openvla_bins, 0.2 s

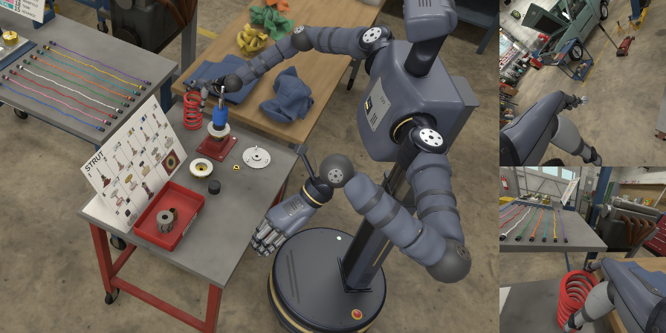R -227 -273 2022, -52 64 56, -51 -76 40, 96, tips 15 -12 123, 23 102 125, 6 106 126, -10 40 65, -22 39 59. L 62 157 1146, -12 64 76, 86 -32 40, 96, tips 15 12 123, 21 -106 124, 4 -106 125, -13 -107 122, -28 -104 102. Base. Camera 1512, 11 -65 -76

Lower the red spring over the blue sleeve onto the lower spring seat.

128 128 128 128 128 128 248 128 132 128 129 123 129 128 125 128 128 128 129 128 128 128 128 128 128 128 128 128 255 128 128 128 128 128 128 128 128 128 128 128 128 128 128 128 128 128 128
